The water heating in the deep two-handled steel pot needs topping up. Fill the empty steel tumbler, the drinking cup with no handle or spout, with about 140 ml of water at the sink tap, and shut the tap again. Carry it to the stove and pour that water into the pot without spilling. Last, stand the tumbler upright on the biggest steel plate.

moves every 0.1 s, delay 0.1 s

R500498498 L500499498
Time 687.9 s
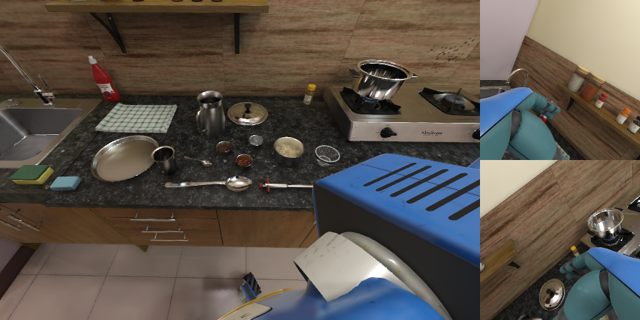C548 R553500364421543543560543567096t515488623i521606624m504606625e617536298 L410499325554536576582499443096t515512623i521394624m504394625e379555245 E468547

E510496
E535486
R499498498 E565475
E586467
E584468
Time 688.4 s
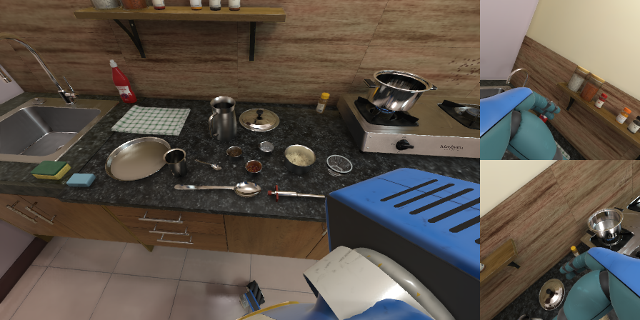C545 R567501357426543551567543560096t515488623i521606624m504606625e624536285 L421500333561536570576499435096t515512623i521394624m504394625e381556257 E474545

E560477
hold
hold
hold
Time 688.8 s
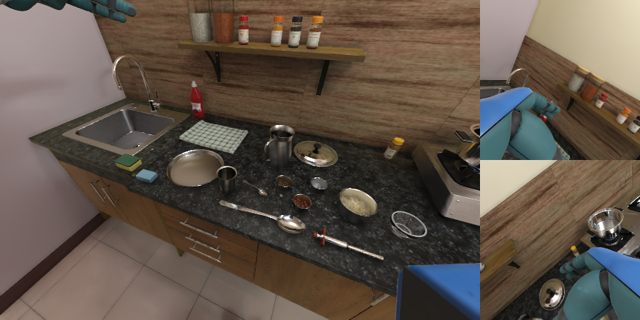C539 R601503333443543570581543539096t515488623i521606624m504606625e635539248 L454502351579536550554499416096t515512623i521394624m504394625e394559290 E491539

hold
hold
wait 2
R499494498e500495500 L499494499e500496500
R499486498e500487500 L499486499e500488500
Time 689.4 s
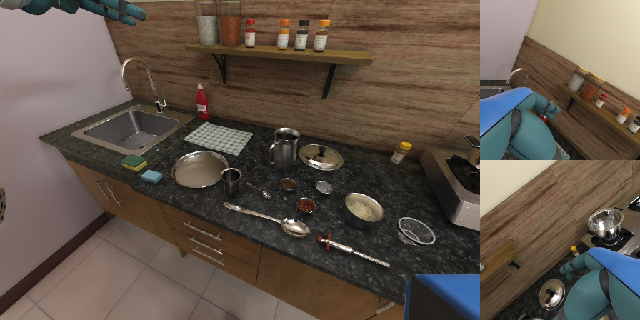C539 R602503331445543571582543538096t515488623i521606624m504606625e635539246 L456502352579536549553499415096t515512623i521394624m504394625e395559291 E491538

R499477498e500479500 L499477498e500479500
R499473498e500475501 L498474497e500476500
R499473498e500475500 L498474498e500476500
R498479499e500479499 L498479499e500481500
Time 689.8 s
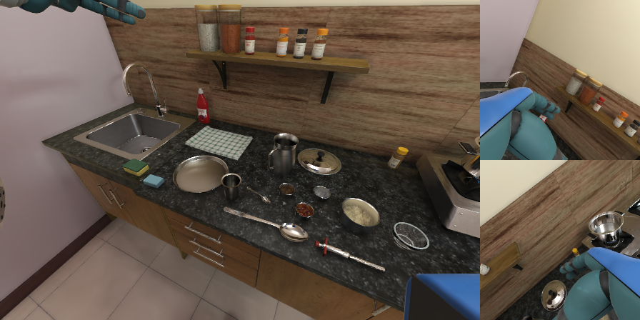C539 R602503331444543571582543538096t515488623i521606624m504606625e635540246 L455502352579536549553499415096t515512623i521394624m504394625e395560291 E491538

R498487499 L499487499e500489500
R499495499
hold
hold
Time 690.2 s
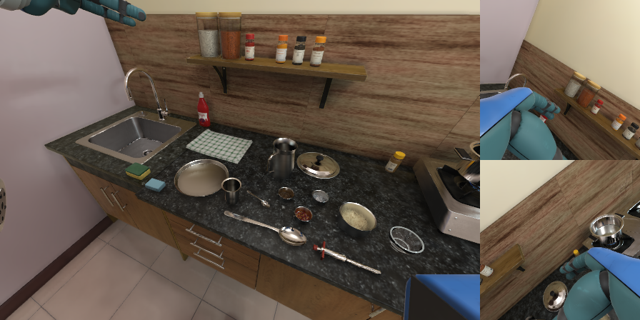C539 R602504331445543571582543538096t515488623i521606624m504606625e635539245 L455502352579536549553499415096t515512623i521394624m504394625e395559291 E491538

hold
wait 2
R499499500500499499500
R499503504501498497500
R499507510501496494500
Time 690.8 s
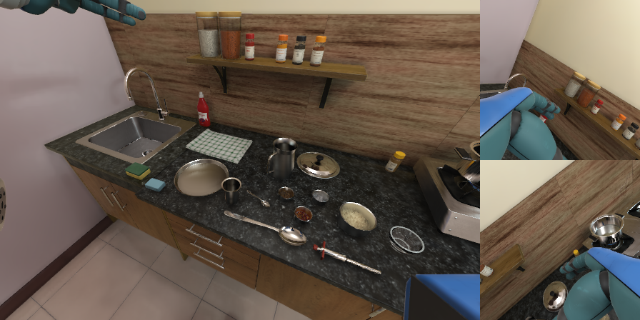C539 R602504331444543571582543538096t515488623i521606624m504606625e635539245 L455502352579536549553499415096t515512623i521394624m504394625e395559291 E491538

R500513515502494491500e501506502
R500518520502492488500e502510503
R499523525503489485500e502512504
R498528528503487482500e502513504
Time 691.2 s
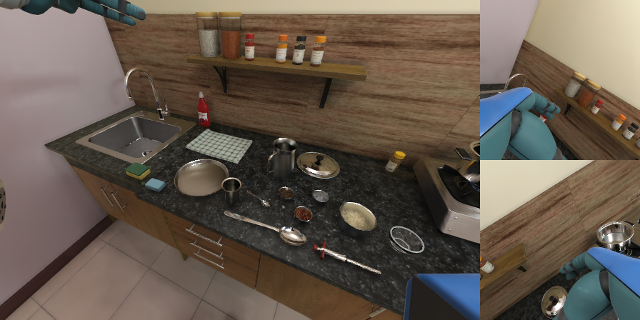C539 R603508336444547568583535544096t515488623i521606624m504606625e636541246 L455502352579536549553499415096t515512623i521394624m504394625e395559291 E491538

R497534530503485480500e502514504
R495539531504483477500e502515503
R492545532504481475500e502517504
R488550531505479474500e501519507
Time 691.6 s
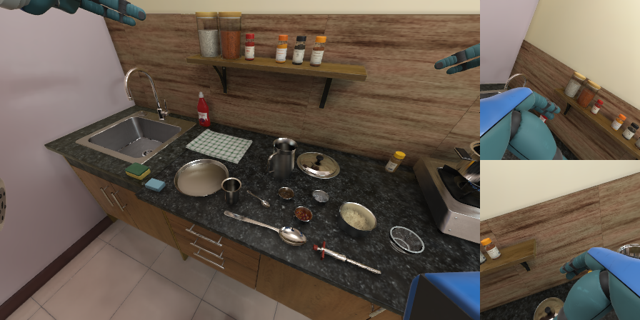C539 R602523349446560559578509562096t515488623i521606624m504606625e636546247 L455502352579536549553499415096t515512623i521394624m504394625e395559291 E491538

R484553529505478473500e501521508
R480556526506476473500e500519508
R476557523507475472500e500519507
R472557518508475473500
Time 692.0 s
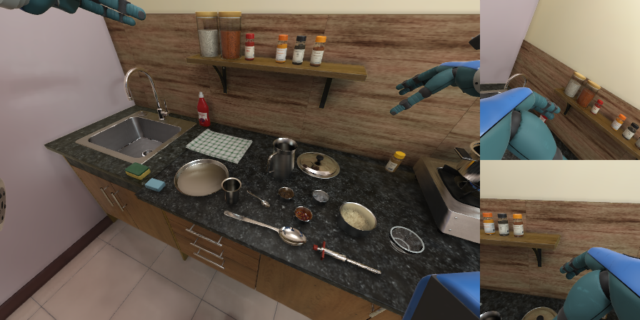C539 R597545361455575548554480582096t515488623i521606624m504606625e637554250 L455502352579536549553499415096t515512623i521394624m504394625e395559291 E491538

R469554513509475475500e499520508 Le502501501
R466551509509475477500e498521510
R464547506510476479500e498520509
R466543502510478481500e498516507
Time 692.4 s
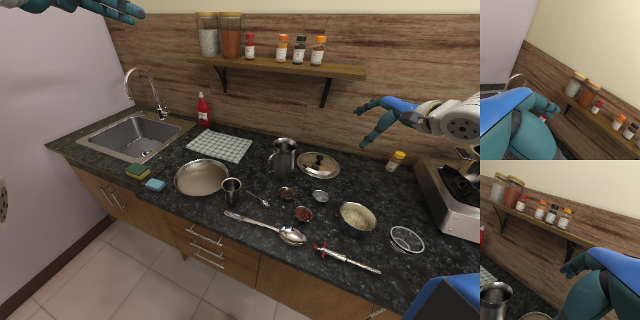C539 R586567367467584544512458590096t515488623i521606624m504606625e636561253 L455502352579536549553499415096t515512623i521394624m504394625e396559291 E491538

R467535499510480484500e497513508
R471530497508483487500e498513506
R475523496507486490500e498509506
R480517496506489492500e499506504
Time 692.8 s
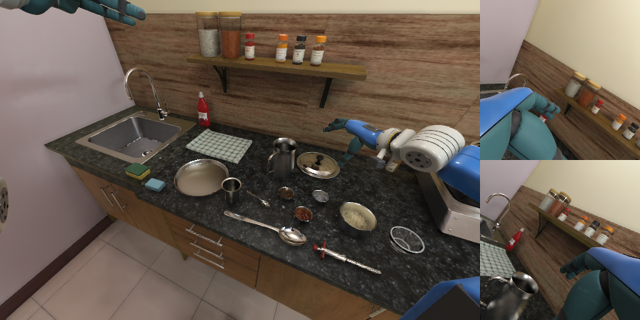C539 R573583368475585547477448582096t515488623i521606624m504606625e635567256 L455502352579536549553499415096t515512623i521394624m504394625e396559291 E491538

R486511496504493495500e498503505
R492505497502496497500
hold
R499498499500500500500
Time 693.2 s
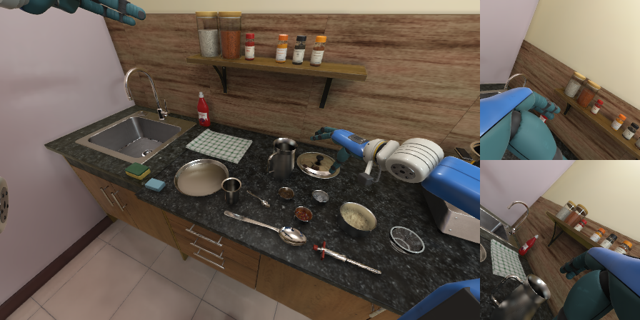C539 R568589367476584549464445576096t515488623i521606624m504606625e635569257 L455502352579536549553499415096t515512623i521394624m504394625e396559291 E491538

R500498499
R500498499
L499499499
L500504499
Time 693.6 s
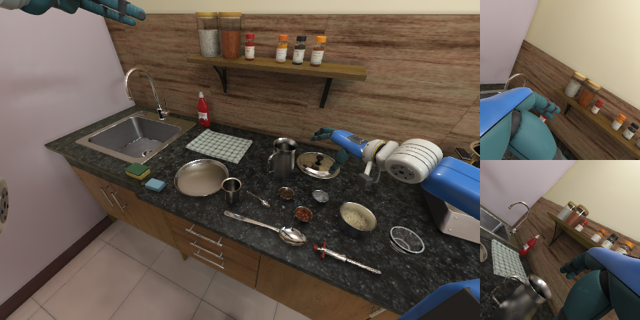C539 R568589367476584549464445576096t515488623i521606624m504606625e635569257 L455502352579536549553499415096t515512623i521394624m504394625e396559291 E491538

L502510499500499500500
L504522500
L506532501500498501500
L509543502499498502500
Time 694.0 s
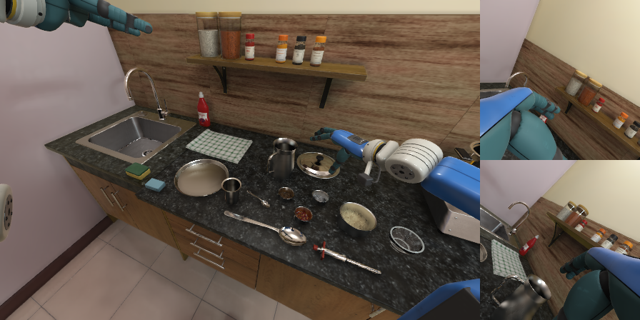C539 R568589367476584549464445576096t515488623i521606624m504606625e635569257 L457508352579536549553499416096t515512623i521394624m504394625e395562291 E491538

L511550502499497502500e497533489
L511554503499497501500e498535487
L511555503499497501500e500536486
L512556503498497502500e501536486
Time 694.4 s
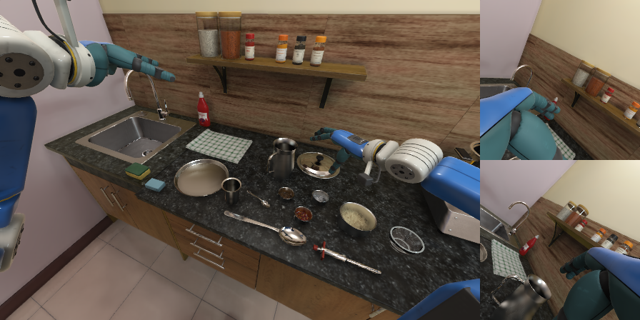C539 R568589367476584549464446576096t515488623i521606624m504606625e635569257 L461528354576539552557499418096t515512623i521394624m504394625e394575287 E491538

L512555502499497502500e503534485
L512555502499497502500e504534484
L512555503499497501500e505533483
L511555503499497501500
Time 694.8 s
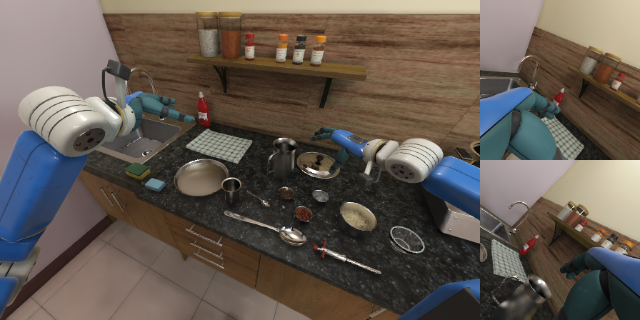C539 R568589367476584549464446576096t515488623i521606624m504606625e635569257 L466551355573542555560499420096t515512623i521394624m504394625e395589281 E491538

L511555503499497502500
L512556503499497502500
L512555503499497502500e510527483
L512555503498497501500e510526482
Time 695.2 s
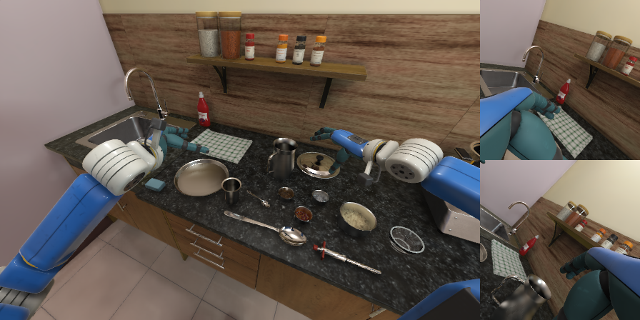C539 R568589367476584549464446576096t515488623i521606624m504606625e635569257 L471573357569544557564500423096t515512623i521394624m504394625e398602274 E491538

L511555503498496501500e512524482
L512555503499496502500e514525482
L512555503499497502500e515524482
L512554503499497502500e515522483
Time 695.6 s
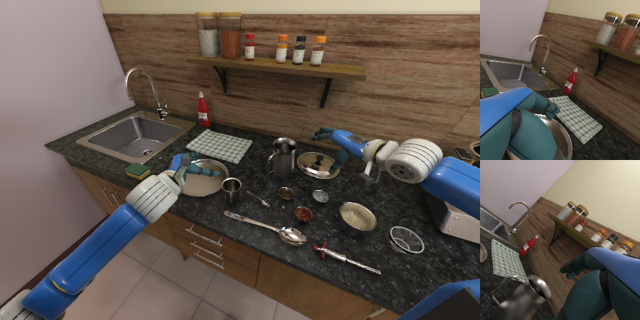C539 R568589367476584549464446576096t515488623i521606624m504606625e635569257 L476596359566547559567500426096t515512623i521394624m504394625e403612266 E491538

L511554503499497501500e516520484
L510549502499497501500e516518486
L508542502499498501500e514515489
L506530501500498501500e511510493
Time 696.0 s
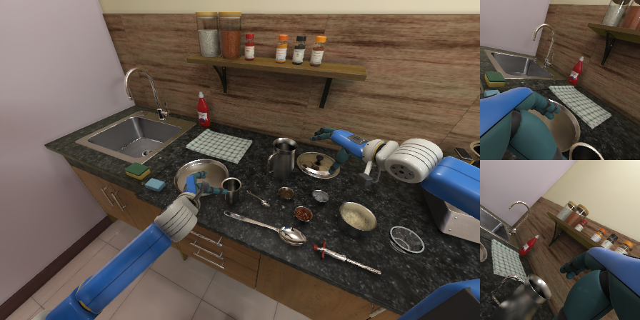C539 R568589367476584549464446576096t515488623i521606624m504606625e635569257 L480616361562549561570500429096t515512623i521394624m504394625e409620260 E491538

L504521500
L502509499
hold
hold
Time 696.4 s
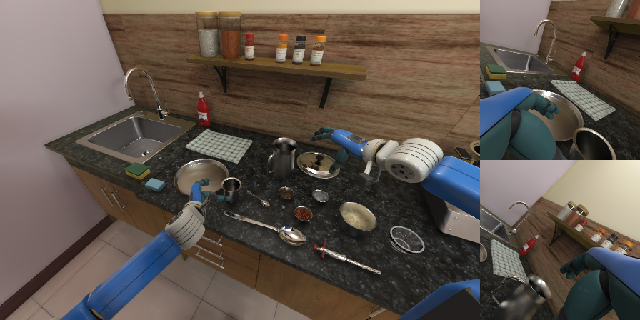C539 R567589367476584549464446576096t515488623i521606624m504606625e635569257 L482624361561549562571500430096t515512623i521394624m504394625e412623257 E491538

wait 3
L498497499
hold
L498497499
hold
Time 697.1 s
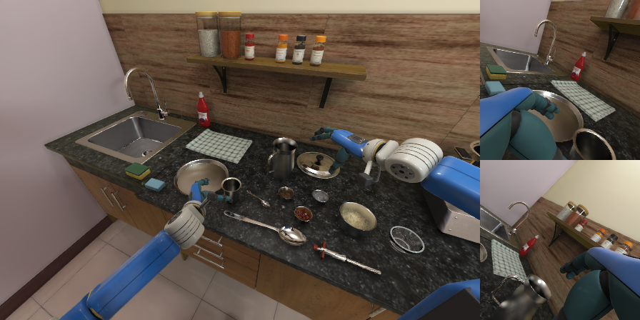C539 R567589367476584549464446576096t515488623i521606624m504606625e635569257 L481623361561549562571500430096t515512623i521394624m504394625e412623258 E491538

hold
L502502500t500498501i500502501m500502500
L505506503t500489501i500512501m500512500
L509512506
L513514510t500494500i500505500m500505500
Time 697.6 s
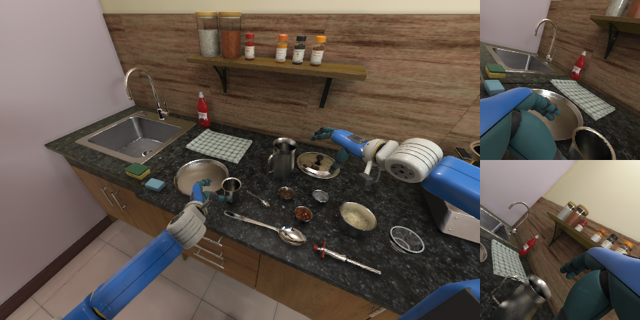C539 R567589367476584549464446576096t515488623i521606624m504606625e635569257 L483625362561549562571500430089t515506624i521402626m504401625e413623258 E491538

L517517514t500498500i500499500m500501500
L519516517t500491501i500505501m500504500
L517515516t500498500i500503500m500503500e518499514
L514511514t500490501i500506501m500503500
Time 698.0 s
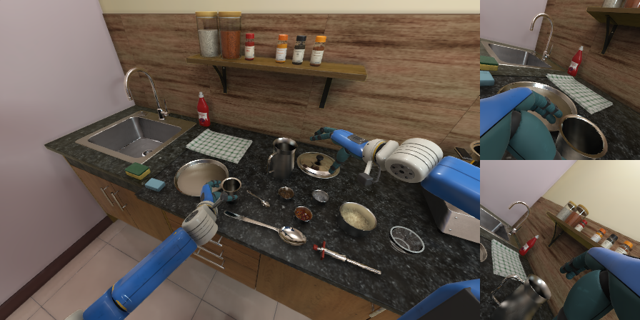C539 R567589367476584549464446576096t515488623i521606624m504606625e635569257 L490632368561549562571500430077t515498625i521407626m504406625e420625261 E491538

L510507510t500503499i500499499m499500500
L506504506t500503500m500499500
L502501502m500499500
hold
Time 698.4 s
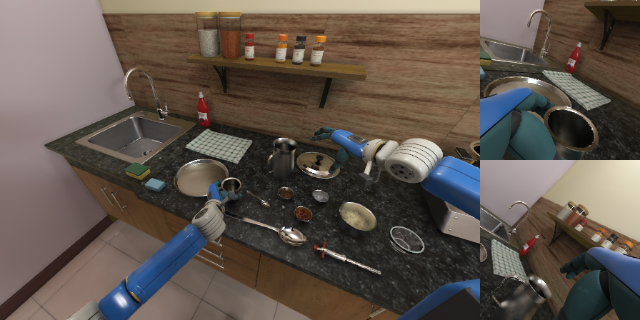C539 R567589367476584549464446576096t515488623i521606624m504606625e635569257 L493636372561549562571500430077t515499625i521408625m504407625e425625264 E491538

Li500499500
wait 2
Lt500497500i500506500m500505500
hold
Lt500497500i500506500m500505500
Lt500497500i500506500m500505500
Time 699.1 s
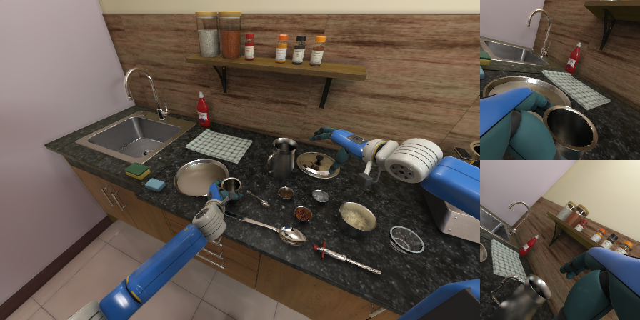C539 R567589367476584549464446576096t515488623i521606624m504606625e635569257 L494636372561549562571500430073t515498625i521411625m504410625e425625265 E491538

Lt500497500i500506500m500505500
Lt500497500i500506500m500505500
Lt500497500i500505500m500505500
Lt500497500i500505500m500505500
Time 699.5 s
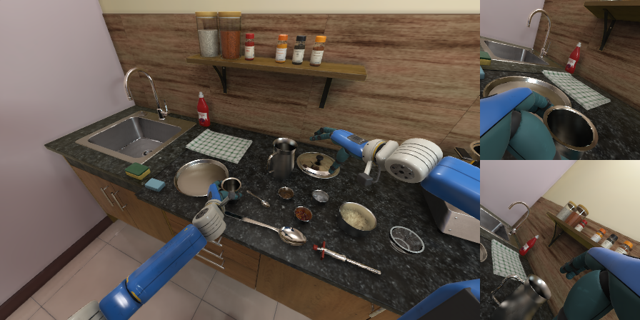C539 R567589367476584549464446576096t515488623i521606624m504606625e635569257 L494636372561549562571500430063t515495625i521418625m504415625e425625265 E491538

Lt500497500i500505500m500505500
Lt500497500i500505500m500505500
Lt500502500i500499500m500505500
Lt500501500i500501500m500501500
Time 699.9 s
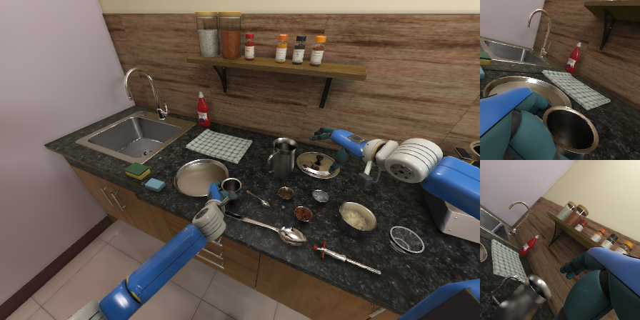C539 R567589367476584549464446576096t515488623i521606624m504606625e635569257 L494636372561549562571500430057t515493625i521422625m504421625e425625265 E491538

Lt500494500i500503500
Lt500486499i500508499m500502499
Lt501483499i500509499m500504499
Lm500505499
Lt501485499i499511499m500507499
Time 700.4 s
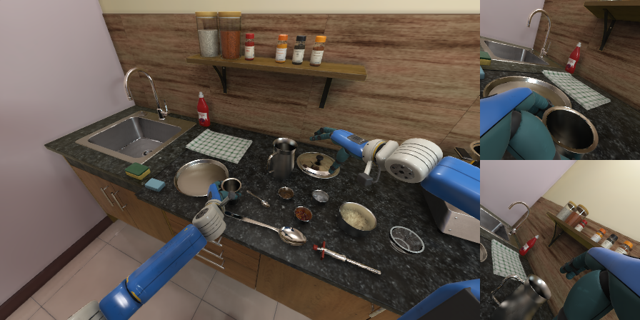C539 R567589367476584549464446576096t515488623i521606624m504606625e635569257 L494636372561549562571500430054t515491624i521423625m504422625e425625265 E491538

Li499511498
hold
Lt501484499
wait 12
L499497499
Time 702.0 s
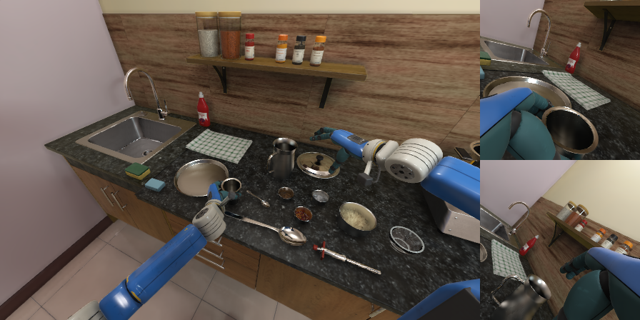C539 R567589367476584549464446576096t515488623i521606624m504606625e635569257 L494636372561549562571500430054t515492624i521424625m504423625e425625265 E491538

L499494499
L499488499
L499482499
L499474498
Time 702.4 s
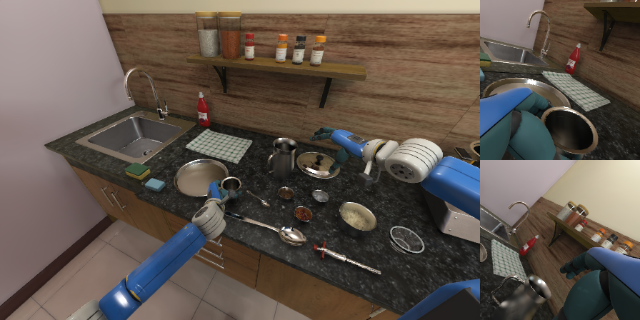C539 R567589367476584549464446576096t515488623i521606624m504606625e635569257 L493633372561549562571500430054t515492625i521424625m504423625e425624265 E491538

L500468497e496492511
L501462494
L503457490500500500500
L505456484e502494510
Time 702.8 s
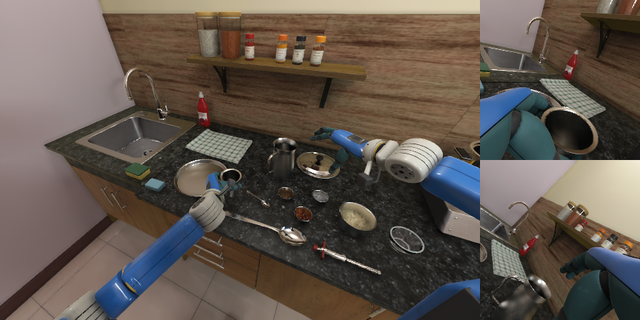C539 R567589367476584549464446576096t515488623i521606624m504606625e635569257 L494621371561549562571500430054t515492625i521424625m504423625e424622268 E491538

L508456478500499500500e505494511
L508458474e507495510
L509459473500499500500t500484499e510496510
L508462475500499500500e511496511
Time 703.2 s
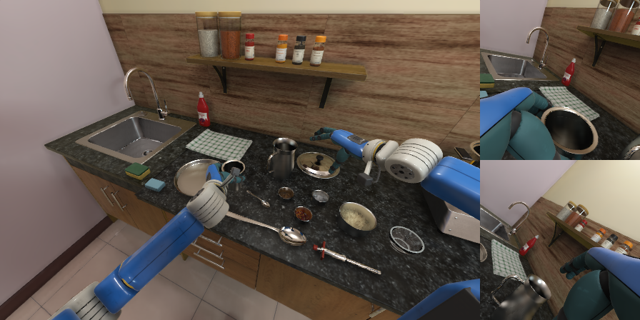C539 R567589367476584549464446576096t515488623i521606624m504606625e635569257 L497604363560549562572500430054t515492625i521424625m504423625e425620272 E491538

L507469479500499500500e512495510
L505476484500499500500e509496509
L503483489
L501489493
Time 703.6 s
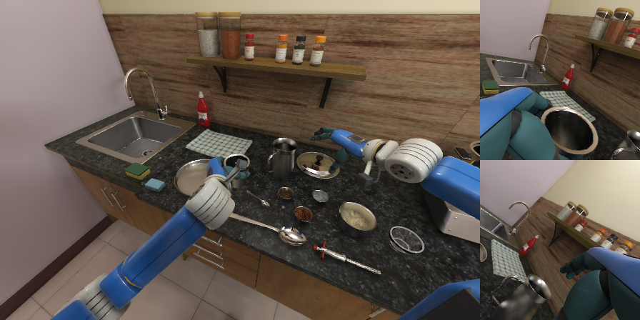C539 R567589367476584549464446576096t515488623i521606624m504606625e635569257 L500593355560550563573500431054t515492624i521424625m504423625e429618275 E491538

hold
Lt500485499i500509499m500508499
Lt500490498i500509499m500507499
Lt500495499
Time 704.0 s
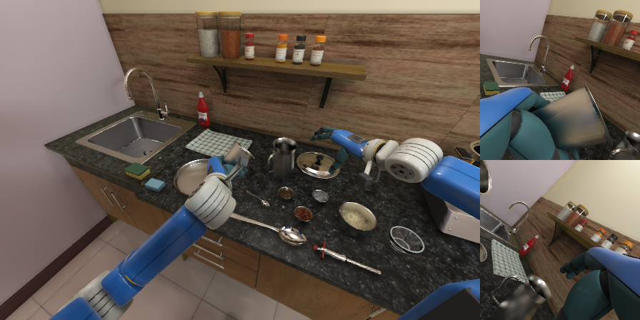C539 R567589367476584549464446576096t515488623i521606624m504606625e635569257 L500591354560550563573500431030t515477624i521434624m504430624e430618277 E491538

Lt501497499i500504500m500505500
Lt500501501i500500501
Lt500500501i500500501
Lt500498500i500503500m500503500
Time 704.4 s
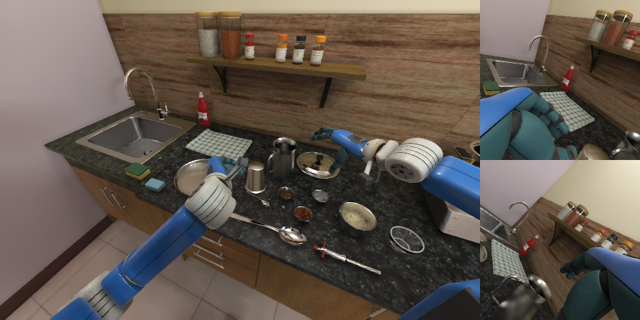C539 R567589367476584549464446576096t515488623i521606624m504606625e635569257 L500591354560550563573500431021t515473623i521439624m504436624e430618276 E491538

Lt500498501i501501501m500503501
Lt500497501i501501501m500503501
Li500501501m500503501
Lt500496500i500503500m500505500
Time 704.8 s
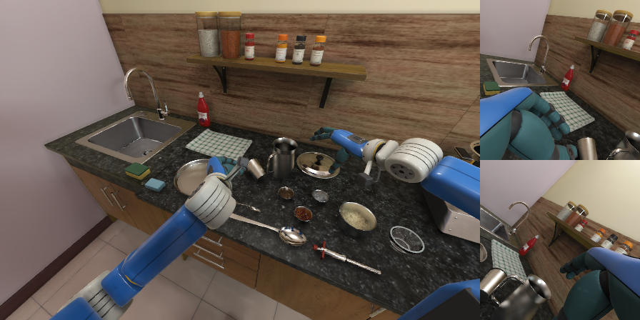C539 R567589367476584549464446576096t515488623i521606624m504606625e635569257 L500591354560550563573500431017t515471624i521440625m504439625e430618276 E491538

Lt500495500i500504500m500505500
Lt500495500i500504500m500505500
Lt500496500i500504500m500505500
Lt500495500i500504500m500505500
